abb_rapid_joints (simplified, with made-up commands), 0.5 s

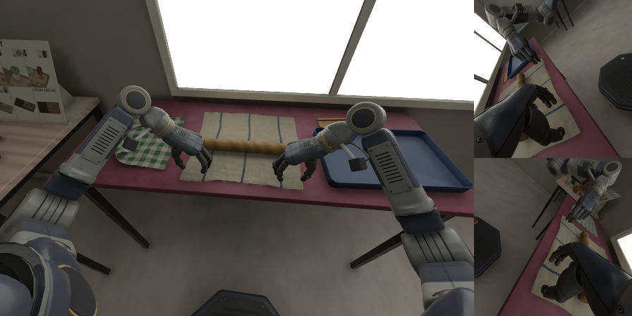R joints 36 57 -53 88 82 -97 -49, 468 -110 824, -1 0 -100, 0 100 0, 49, tips 15 14 125, 24 79 126, 6 79 125, -10 40 66, -22 39 59. L joints 50 65 -63 86 94 -95 -59, 470 188 824, 0 0 -100, 1 100 0, 50, tips 15 -14 124, 24 -79 125, 6 -79 125, -10 -40 67, -21 -39 60. Torso joints 426. Base. Camera 112 10 1285, 66 8 -74, 12 -99 0
T_ROB_R: MoveAbsJ [36.0,57.3,-53.1,88.5,82.3,-97.0,-48.9], v10, fine, tool0;
T_ROB_R: g_MoveTo 49.4;
T_ROB_R: Set_thumb [15.0,14.5,124.6];
T_ROB_R: Set_index [24.0,78.9,125.7];
T_ROB_R: Set_middle [6.2,78.9,125.1];
T_ROB_R: Set_ring [-9.7,40.5,66.1];
T_ROB_R: Set_little [-21.6,39.4,59.1];
T_ROB_L: MoveAbsJ [49.9,64.6,-62.7,85.6,93.9,-94.8,-58.8], v10, fine, tool0;
T_ROB_L: g_MoveTo 49.9;
T_ROB_L: Set_thumb [15.2,-14.2,124.0];
T_ROB_L: Set_index [23.8,-79.0,125.1];
T_ROB_L: Set_middle [6.3,-79.2,125.4];
T_ROB_L: Set_ring [-9.8,-40.0,66.6];
T_ROB_L: Set_little [-20.8,-38.8,59.7];
Set_torso [425.9];
Set_base [0.0,0.0,0.0];

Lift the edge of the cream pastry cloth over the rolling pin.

T_ROB_R: MoveAbsJ [36.8,54.2,-54.7,88.8,80.0,-95.6,-50.6], v50, fine, tool0;
T_ROB_R: g_MoveTo 49.8;
T_ROB_R: Set_thumb [15.0,13.9,123.8];
T_ROB_R: Set_index [24.0,79.0,125.7];
T_ROB_R: Set_middle [6.3,79.0,125.1];
T_ROB_R: Set_ring [-9.7,40.5,66.3];
T_ROB_R: Set_little [-21.4,39.4,58.4];
T_ROB_L: MoveAbsJ [52.2,61.1,-64.4,87.5,91.5,-93.8,-59.9], v50, fine, tool0;
T_ROB_L: g_MoveTo 50.0;
T_ROB_L: Set_thumb [15.3,-14.1,124.0];
T_ROB_L: Set_middle [6.2,-79.3,125.8];
T_ROB_L: Set_ring [-9.9,-40.1,66.7];
T_ROB_L: Set_little [-21.0,-39.0,59.7];
Set_base [0.3,-0.2,0.0];
